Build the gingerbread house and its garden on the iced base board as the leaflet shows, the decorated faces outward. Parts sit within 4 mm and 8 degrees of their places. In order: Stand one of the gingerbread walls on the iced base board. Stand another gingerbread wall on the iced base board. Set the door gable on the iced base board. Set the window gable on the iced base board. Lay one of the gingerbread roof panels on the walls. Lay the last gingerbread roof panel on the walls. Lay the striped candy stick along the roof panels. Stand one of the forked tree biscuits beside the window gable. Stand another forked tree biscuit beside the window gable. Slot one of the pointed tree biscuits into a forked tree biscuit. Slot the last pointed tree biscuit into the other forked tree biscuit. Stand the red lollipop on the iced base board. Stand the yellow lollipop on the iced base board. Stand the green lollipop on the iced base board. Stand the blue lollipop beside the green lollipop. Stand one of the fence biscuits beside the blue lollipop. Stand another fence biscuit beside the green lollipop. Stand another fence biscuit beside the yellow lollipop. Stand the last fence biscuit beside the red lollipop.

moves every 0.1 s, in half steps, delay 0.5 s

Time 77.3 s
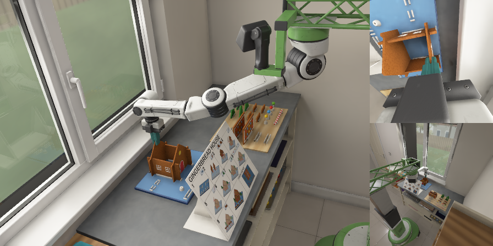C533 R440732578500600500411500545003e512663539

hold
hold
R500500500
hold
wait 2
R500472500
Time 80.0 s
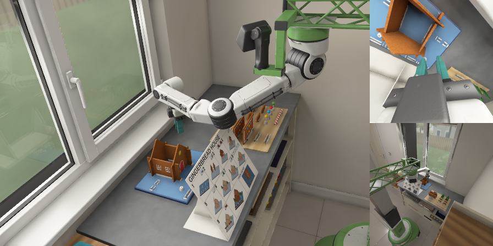C533 R470724590500600500473500596026e517667522

R549500519498538499500
R549500519501538498500e497496501
R549500519501538498500
R549498519500538500500
R550498520500540500500
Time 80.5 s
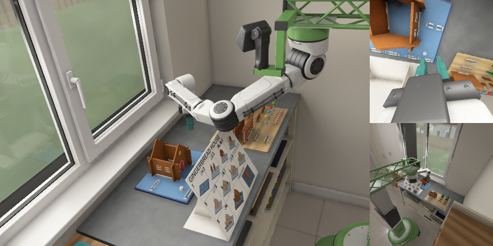C533 R484724595500600500509500600026e519668520

R549498519500540500500
R549500519500538500500
R550500520500538500500
R550500521501538498500e493492514
R549500519499538497500
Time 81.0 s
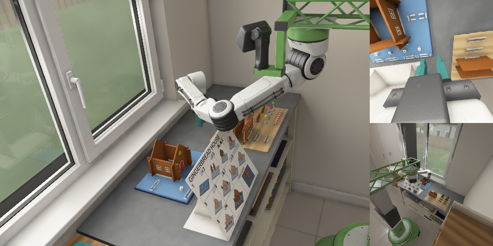C533 R498724601500600500547500588026e518668521

R549500519500538500500
R549498519500538500500
R549498519500538500500
R549500519500538500500
R550500521500540500500
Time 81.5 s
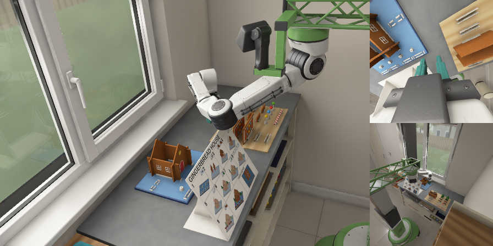C533 R510724605500600500573500569026e517668523

R550498520500540500500
R549498519501538498500
R549500519501538498500
R549500519500538500500e492492536
R550500520500538500500e491490538
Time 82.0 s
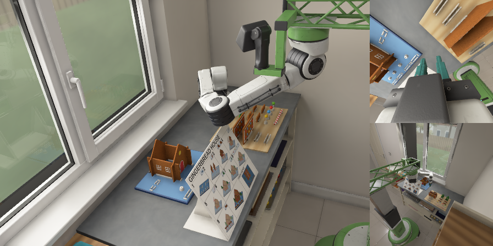C533 R523724610500600500592500539026e515667528

R549500519500538500500
R549500519500538500500
R549502519500538500500
R547514518500536500500
R543530516500534500500
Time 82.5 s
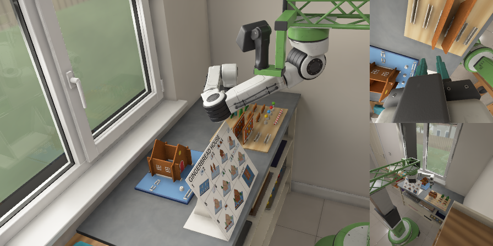C533 R536724616500600500600500503026e514666536

R533552514501526498500
R524566509500518500500
R513556504500510500500
R505536503
R500518500
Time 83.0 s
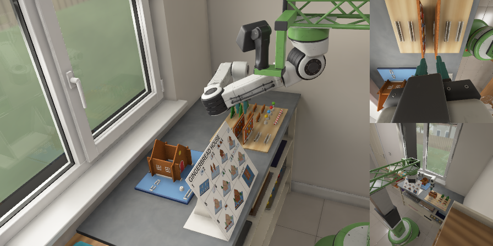C533 R550726621500600500594500466026e513666549

hold
hold
hold
R500516500e499500502
R500532500
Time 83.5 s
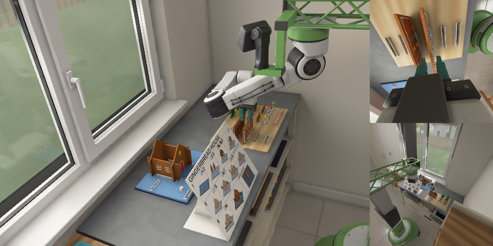C533 R555739623500600500589500455026e515672551

R500534500
R500524500
R500514500
hold
hold
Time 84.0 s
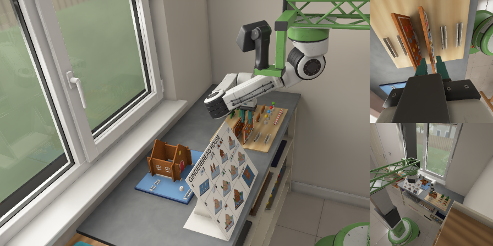C533 R555742623500600500589500455026e515673551

R500498500500500500474
hold
hold
hold
hold
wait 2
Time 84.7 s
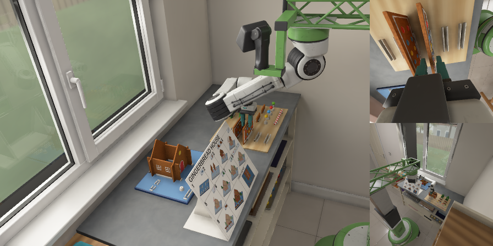C533 R554746623500600500589500455026e516675551

hold
hold
hold
R500478500
R500454500
R496424498500498500500
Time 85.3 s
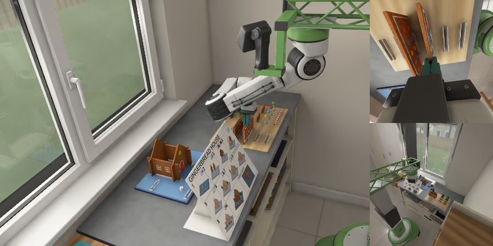C533 R554746623500600500589500455006e516675551

R492404494499494497500
R476398482496488494500
R458408471496480489500e485450457
R442432463495472487500e493466437
R433458459494466484500e501482428
R432480456495464482500
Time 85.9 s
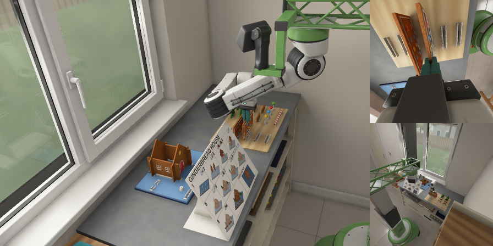C533 R554734623500600500590500456006e514669550

R432492456497466483500
R432498456497466483500
R429498457499466484500
R429498459501464483500
R430500460501464483500
